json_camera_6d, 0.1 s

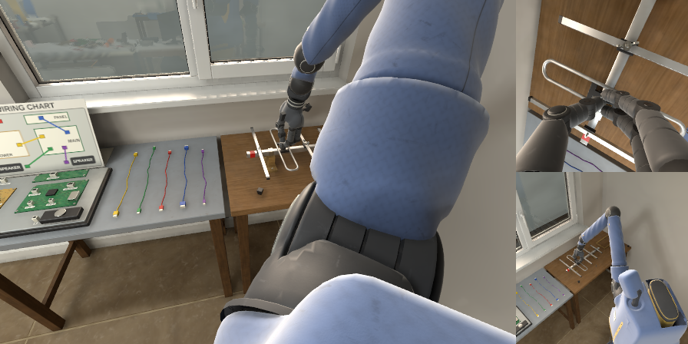R 105 -126 973, -13 60 79, 48 74 -48, 0, tips 0 -8 176, 15 8 178, -15 9 177. Base. Head -63 40. Camera 654, 0 -76 -64
{"arm": {"position": [0.105, -0.126, 0.973], "rotation": [0.869, -0.321, 0.378, 0.480, 0.736, -0.477], "gripper": 0.000, "thumb": [0.000, -0.008, 0.176], "index": [0.015, 0.008, 0.178], "middle": [-0.015, 0.009, 0.177]}, "base": [0.000, 0.000, 0.000], "head": [-1.099, 0.694]}

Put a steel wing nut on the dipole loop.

{"arm": {"position": [0.105, -0.124, 0.975], "rotation": [0.869, -0.321, 0.377, 0.480, 0.736, -0.478], "gripper": 0.000, "thumb": [0.000, 0.002, 0.172], "index": [0.015, 0.000, 0.174], "middle": [-0.015, 0.001, 0.174]}, "base": [0.000, 0.000, 0.000], "head": [-1.099, 0.694]}
